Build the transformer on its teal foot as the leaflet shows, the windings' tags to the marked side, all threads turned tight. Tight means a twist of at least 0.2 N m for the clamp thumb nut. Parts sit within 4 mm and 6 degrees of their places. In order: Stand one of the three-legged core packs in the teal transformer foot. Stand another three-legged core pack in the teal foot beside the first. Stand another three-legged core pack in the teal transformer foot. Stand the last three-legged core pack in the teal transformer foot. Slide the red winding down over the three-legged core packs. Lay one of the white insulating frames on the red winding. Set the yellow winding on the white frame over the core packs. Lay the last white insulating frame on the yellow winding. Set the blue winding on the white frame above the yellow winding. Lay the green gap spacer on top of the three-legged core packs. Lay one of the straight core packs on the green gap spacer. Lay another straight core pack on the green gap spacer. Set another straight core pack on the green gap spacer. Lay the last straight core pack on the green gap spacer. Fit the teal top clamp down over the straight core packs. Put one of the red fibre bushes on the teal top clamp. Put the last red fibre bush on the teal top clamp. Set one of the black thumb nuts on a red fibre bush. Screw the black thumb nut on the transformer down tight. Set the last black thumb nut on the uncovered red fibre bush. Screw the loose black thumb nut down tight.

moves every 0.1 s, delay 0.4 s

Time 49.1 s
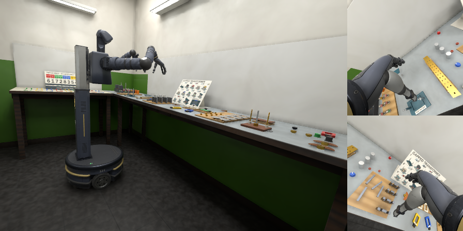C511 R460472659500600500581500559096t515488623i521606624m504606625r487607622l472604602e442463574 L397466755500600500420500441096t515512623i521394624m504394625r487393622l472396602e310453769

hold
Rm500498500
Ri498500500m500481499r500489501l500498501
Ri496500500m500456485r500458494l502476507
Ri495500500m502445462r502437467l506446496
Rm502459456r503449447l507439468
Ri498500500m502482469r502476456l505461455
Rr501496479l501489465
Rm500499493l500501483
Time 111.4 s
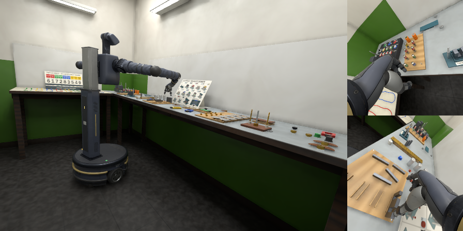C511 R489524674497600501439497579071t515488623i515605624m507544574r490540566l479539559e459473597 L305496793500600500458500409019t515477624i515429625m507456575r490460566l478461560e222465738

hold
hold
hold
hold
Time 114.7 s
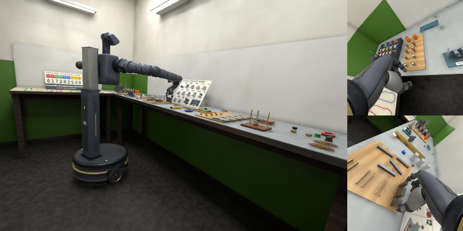C511 R492530672499600502438498578053t515501624i515594626m507544565r490541558l479541552e459474596 L305496793500600500458500409019t515477624i515429625m507456575r490460566l478461560e222465738

R484447511
R471456521500499500500e503494505
R459471530e504495508
R451484536500499501500
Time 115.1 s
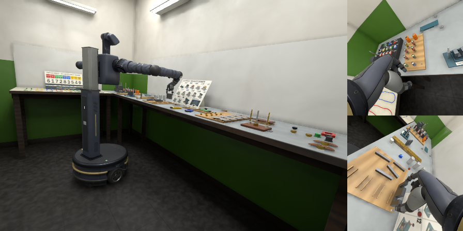C511 R491513673499600502438498579054t515501624i515594626m507545563r490542556l478542551e459471596 L305496793500600500458500409019t515477624i515429625m507456575r490460566l478461560e222465738

R448494538500499501500
R448498538500498500500
R448499538
R448499538501499500500
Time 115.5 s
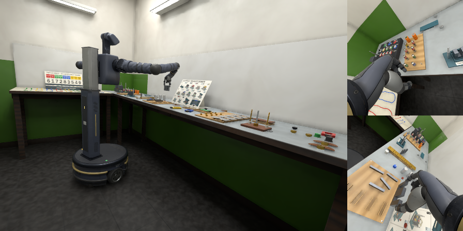C511 R478500683499600502437498578054t515501624i515594626m507545563r490542556l478542551e460470599 L305496793500600500458500409019t515477624i515429625m507456575r490460566l478461560e222465738

R448499538501499501500
R447499538
R448499538500499500500e504505542
R448499538500498500500e501504548
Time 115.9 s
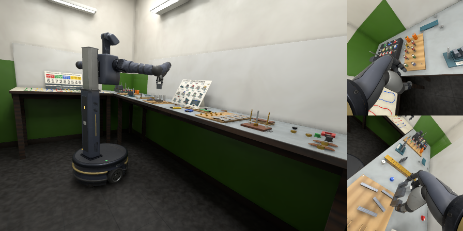C511 R456499699499600501436498577054t515501624i515594626m507545563r490542556l478542551e463473609 L305496793500600500458500409019t515477624i515429625m507456575r490460566l478461560e222465738

R448498538501498500500e498503551
R448499538e495503551
R448499538501499500500e491502553
R448498538e487500554
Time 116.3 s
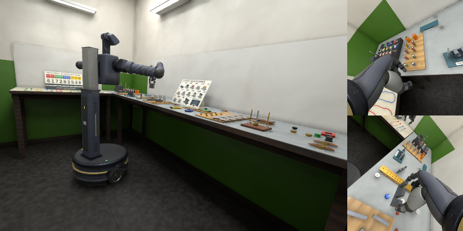C511 R431499718499600501434498575054t515501624i515594626m507545563r490542556l478542551e465476628 L305496793500600500458500409019t515477624i515429625m507456575r490460566l478461560e222464738

R448498538500499500500e483498554
R448499538500498500500e478498554
R448499538e474497552
R448499537501499501500e470495550
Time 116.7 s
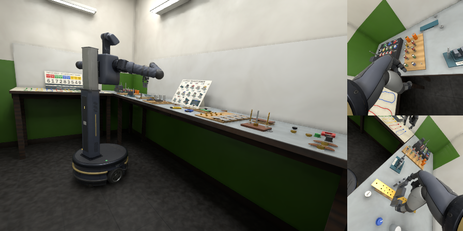C511 R411499733499600501433498574054t515501624i515594626m507545563r490542556l478542551e461477651 L305496793500600500458500409019t515477624i515429625m507456575r490460566l478461560e222465738

R448499537501499500500
R448500537501499500500
R450507537501499500500
R454516534501499500500
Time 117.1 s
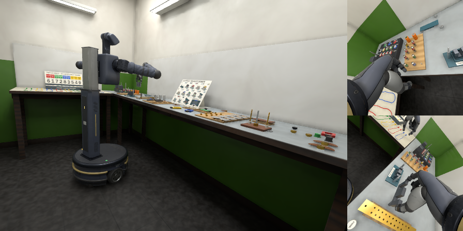C511 R386499752499600501431498572054t515501624i515594626m507545563r490542556l478542551e450475674 L305496793500600500458500409019t515477624i515429625m507456575r490460566l478461560e222465738

R467527525
R480533515
R493529507501500501500
R499519501e499509499
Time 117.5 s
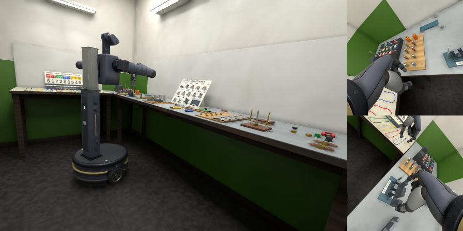C511 R367502766499600501430499571054t515501624i515594626m507545563r490542556l478542551e433475693 L305496793500600500458500409019t515477624i515429625m507456575r490460566l478461560e222465738

R501508499e502502498
hold
R501499500
hold
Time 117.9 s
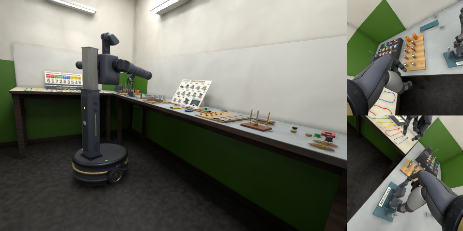C511 R359514772498600501430498571054t515501624i515594626m507545563r490542556l478542551e428481695 L305496793500600500458500409019t515477624i515429625m507456575r490460566l478461560e222465738

hold
R500499499
hold
hold
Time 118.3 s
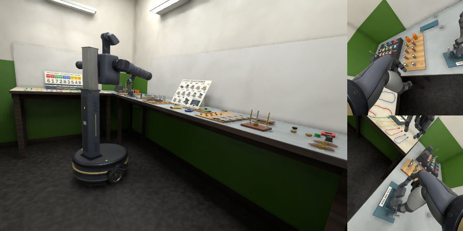C511 R359515772498600502430497571054t515501624i515594626m507545563r490542556l478542551e428481695 L305496793500600500458500409019t515477624i515429625m507456575r490460566l478461560e222464738

hold
R501504500
R501510500500499500500
R500517499
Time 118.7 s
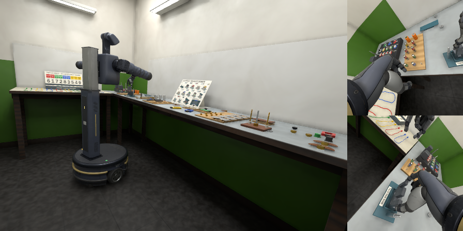C511 R359516772498600502430497571054t515501624i515594626m507545563r490542556l478542551e428481695 L305496793500600500458500409019t515477624i515429625m507456575r490460566l478461560e222464738

R500522499
R500522500
R500518500
R500513500500500500500
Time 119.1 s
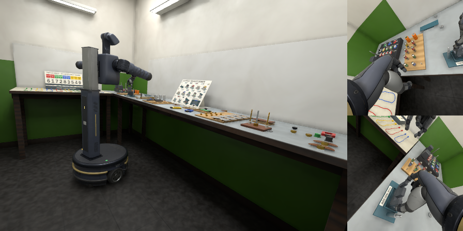C511 R359520772498600502429498570054t515501624i515594626m507545563r490542556l478542551e428484694 L305496793500600500458500409019t515477624i515429625m507456575r490460566l478461560e222464738

R501509500t502518500i500483501r500501499
R501507500
R500506500
hold
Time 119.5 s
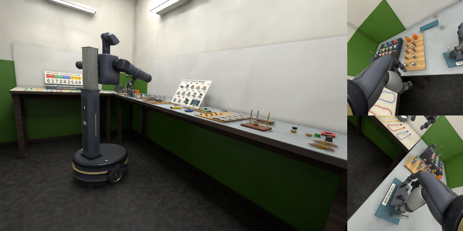C511 R359528772498600502429498570054t515501624i515594626m507545563r490542556l478542551e428488693 L305496793500600500458500409019t515477624i515429625m507456575r490460566l478461560e222464738

hold
R500499499
hold
hold
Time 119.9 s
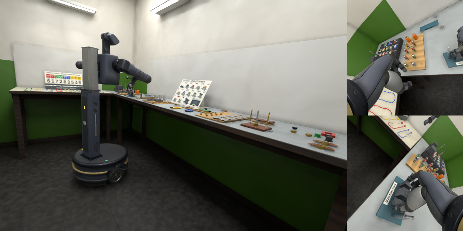C511 R360531772498600501429498570054t516501624i515594626m507545563r490543556l478542551e427490693 L305496793500600500458500409019t515477624i515429625m507456575r490460566l478461560e222464738

hold
R500500500t500509501i500492501
Rt500501500i500499500
Rt500499500i500502500
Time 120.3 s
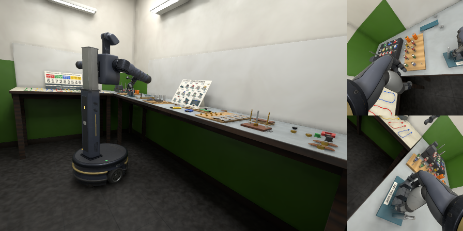C511 R360531772498600502429498570054t516501624i515594626m507545563r490543556l478542551e427490693 L305496793500600500458500409019t515477624i515429625m507456575r490460566l478461560e222464738

Rt500498500i500503500
Rt500497500i500503500
Rt500496500i500503500
Rt500496500i500501500m500499503r500498502l500499502
Rm500499506r500499504l500499503
R500496500r500497505l501497504
R500489499m500500506r500499506l501498505
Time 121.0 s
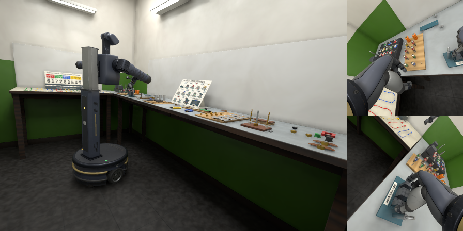C511 R359531772498600502429498570060t515497624i515599625m507545563r490543556l478542551e427490693 L305496793500600500458500409019t515477624i515429625m507456575r490460566l478461560e222464738

R500477499i500501500m500500506l500500503
R501464499r500500504l500500503e504479504
R507455498500502500500e508474502
R516452494500506500500r500500502l501499502e514473497
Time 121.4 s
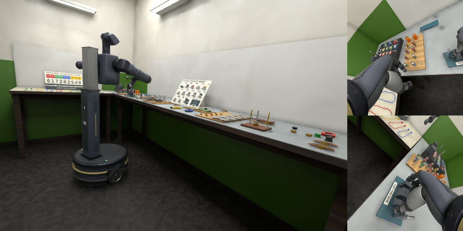C511 R359529772498600502429498570063t515494624i515599626m507544569r490540561l479539555e427489693 L305496793500600500458500409019t515477624i515429625m507456575r490460566l478461560e222464738

R531458489500511500500t500494499i501505498
R546472484500516500500r500500501l500500501
R557486481500519500500t500496499
R562497480500521500500i500504499
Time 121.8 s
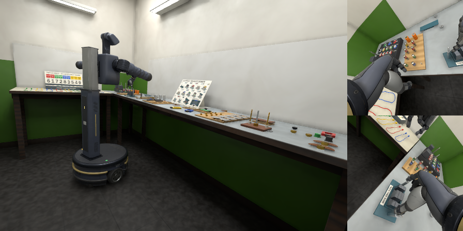C511 R361514771498600502431497572063t515494624i515600625m507544574r490540565l478539558e431479693 L305496793501600500458500409019t515477624i515429625m507456575r490460566l478461560e222465738

R557510482500520500500
R548525484499517500500e525509464
R534537489499512500500
R520543494500507499500
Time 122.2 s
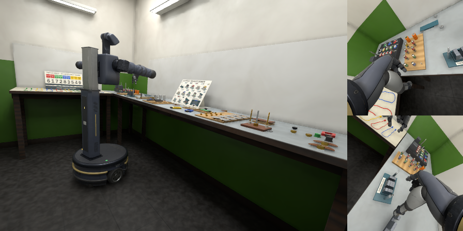C511 R385504763499600503454497589069t515488623i516601625m507544574r490540566l478539559e446476680 L305496793501600500458500409019t515477624i515429625m507456575r490460566l478461560e222465738

R508540497
R502528499
R500516500500500500500
hold
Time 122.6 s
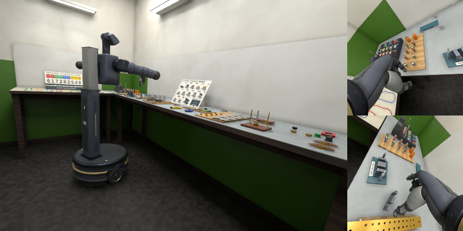C511 R400516758499600503471497596071t515488623i516604624m507544574r490540566l478539559e453482668 L305496793501600500458500409019t515477624i515429625m507456575r490460566l478461560e222465738

hold
hold
hold
hold
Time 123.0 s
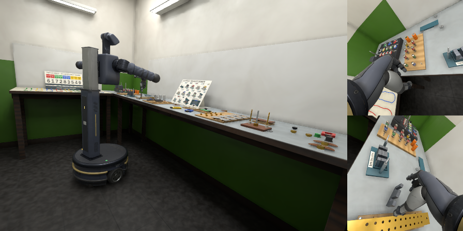C511 R401526758500600503472497596070t515489623i516604624m507544574r490540566l478539559e453486666 L305496793500600500458500409019t515477624i515429625m507456575r490460566l478461560e222465738

hold
R500500500
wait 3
R500507500
R499515501500501500500
R499518501
R499517501499501501500
R500510500
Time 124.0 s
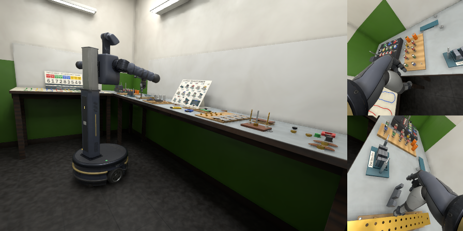C511 R401526758500600503472497596070t515489623i516604624m507544574r490540566l478539559e453487666 L305496793500600500458500409019t515477624i515429625m507456575r490460566l478461560e222465738

hold
hold
R500500500t500509501i500496501
Ri500495501
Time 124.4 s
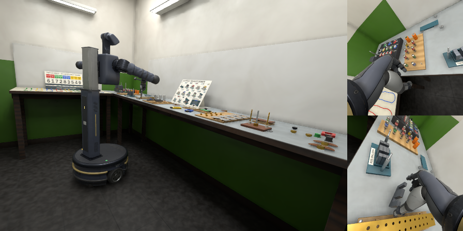C511 R401534758499600502473498596070t515489623i516604624m507544574r490540566l478539559e451490666 L305496793500600500458500409019t515477624i515429625m507456575r490460566l478461560e222465738

Rt500508501i500495501
Rt499506500i499499499
Rt499502501i499504499
Rt500508501i500501500r500500499
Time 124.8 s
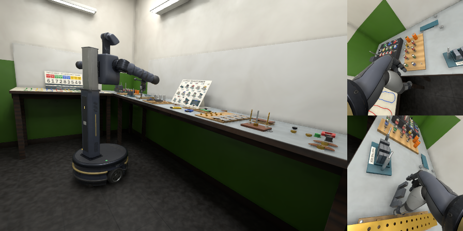C511 R401534758499600502474498596059t515496624i516597626m507544574r490540566l478539559e451490666 L305496793500600500458500409019t515477624i515429625m507456575r490460566l478461560e222465738

Rt501514501i501493501m500500497r500500497l501501498
Rt501518501i501487502l501501497
Ri500487502m500500497r500500497
Rt500516500i500486502m500500497r500500497l501500498
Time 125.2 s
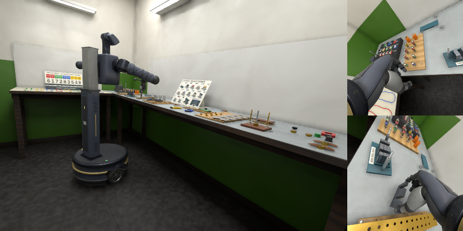C511 R401534758499600502474498596058t515498625i515597626m507544574r490540566l478539559e451490666 L305496793500600500458500409019t515477624i515429625m507456575r490460566l478461560e222465738

Rm500500497r500500497l500500498
Ri500485502m500500497r500500497l500500498
Rm500500497r500500497l500500498
R500499500
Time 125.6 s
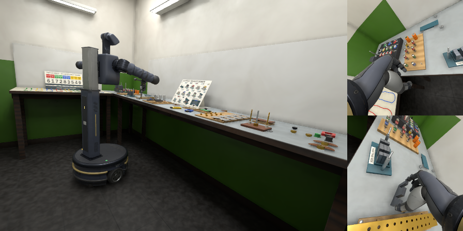C511 R401534758499600502474498596054t515502625i515596626m507544570r490540562l479540556e451490666 L305496793500600500458500409019t515477624i515429625m507456575r490460566l478461560e222465738

R500495499m500500497r500501498l500501498
R500488499
R500476500
R500464500m500501498r499501499l500501499
R498449501e503472508
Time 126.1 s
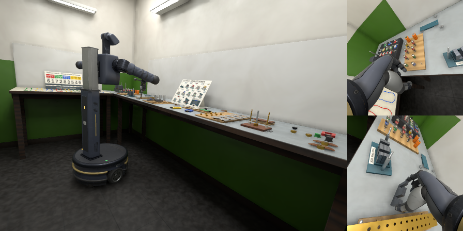C511 R401534758499600502474498596053t515502625i515596626m507544566r491540559l479540553e451490666 L305496793500600500458500409019t515477624i515429625m507456575r490460566l478461560e222465738

R494440503500498500500
R484443509500493500500r500501499l500501499
R472455515500488500500
R458472524500482500500
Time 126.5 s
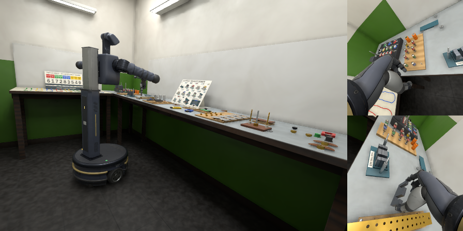C511 R401523758499600502474498596054t515502625i515596626m507545563r490541557l478541552e453483668 L305496793500600500458500409019t515477624i515429625m507456575r490460566l478461560e222465738

R448487531500478500500
R445501532500477500500
R449512529501478500500
R463526521501484500500e468510523
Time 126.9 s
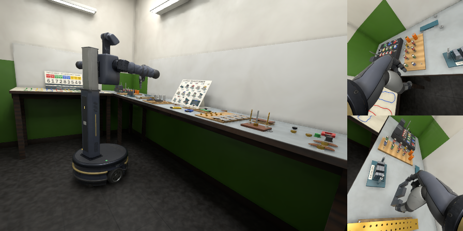C511 R390500765499600502458498591054t515502625i515596626m507545563r490542556l478542551e446473680 L305496793500600500458500409019t515477624i515429625m507456575r490460566l478461560e222465738

R478535513501490500500
R491531506
R498521501
R501510499
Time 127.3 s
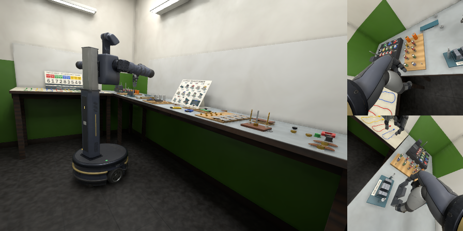C511 R370503776498600501434498575054t515502625i515596626m507545563r490542556l478542551e429475695 L305496793500600500458500409019t515477624i515429625m507456575r490460566l478461560e222465738

R501503499500500500500
hold
hold
hold
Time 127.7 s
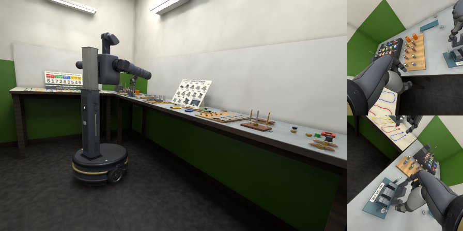C511 R366516779498600501429498571054t515502625i515596626m507545563r490542556l478542551e427481696 L305496793500600500458500409019t515477624i515429625m507456575r490460566l478461560e222465738

hold
hold
R500504499500500501500
R500510499499500501500
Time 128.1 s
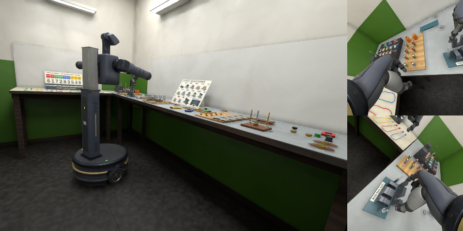C511 R366516779498600501429498571054t515502625i515596626m507545563r490542556l478542551e427481696 L305496793500600500458500409019t515477624i515429625m507456575r490460566l478461560e222465738

R500518499
R500522500
R500522500
R499517499
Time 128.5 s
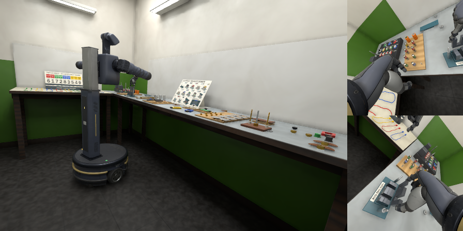C511 R366517779498600501429498571054t515502625i515596626m507545563r490542556l478542551e427482696 L305496793500600500458500409019t515477624i515429625m507456575r490460566l478461560e222465738

R499513498
R500510499
R500508499
R499506499
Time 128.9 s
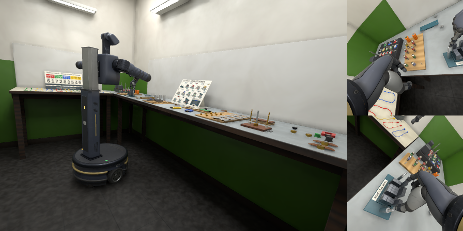C511 R366526779498600500429498571054t515502625i515596626m507545563r490542556l478542551e426487695 L305496793500600500458500409019t515477624i515429625m507456575r490460566l478461560e222465738

hold
R500500500
hold
hold
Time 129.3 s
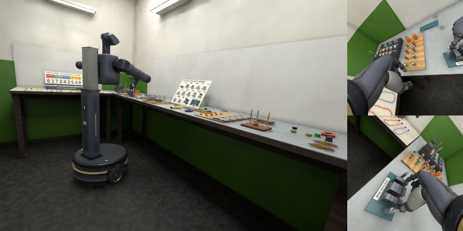C511 R366531778498600500429498571054t515502625i515596626m507545563r490542556l478542551e425489694 L305496793500600500458500409019t515477624i515429625m507456575r490460566l478461560e222465738

R500500499t501512501i500489502r500501500
Rt500504501i500496501r500501500
Rt500499500i500501500r500499500
R500500500t500498500i500502500r500499500
R500499500
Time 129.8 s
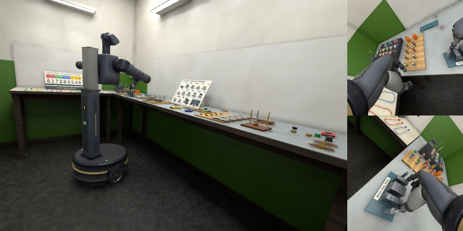C511 R366531778498600500429498571054t515501625i515596626m507545563r490542556l478542551e425490694 L305496793500600500458500409019t515477624i515429625m507456575r490460566l478461560e222465738

R500492500t500499500
R500483500e503489501
R500469500e504481503
R501456499t500496500m500499504r500500503l501498502e504476504
R502444497500501500500m500499506r500499503l500499502e505472503
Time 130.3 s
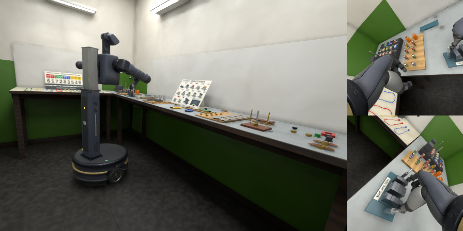C511 R366530778498600500429498571058t514498625i515597626m507545563r490542556l478542551e425489695 L305496793500600500458500409019t515477624i515429625m507456575r490460566l478461560e222465738

R506439494500503500500m500500506r500499507l500499504e508469500
R517446485500507500500t501499500i500503499m500500506l500499503e519472491
R529459475500511500500m500500505l501497504e531480479
R541476465499516500500m500499504r500500502l501498503e540489468
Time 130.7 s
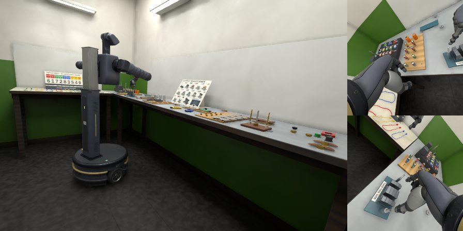C511 R366513778498600501430498571060t514495625i515597626m507544566r490541558l478541552e427479696 L305496793500600500458500409019t515477624i515429625m507456575r490460566l478461560e222465738

R548489458499519500500r500500502l501499504e545496457
R551498455499520500500e543500452
R551499455500521500500r500500502e538500449
R551500455499521500500e533500447
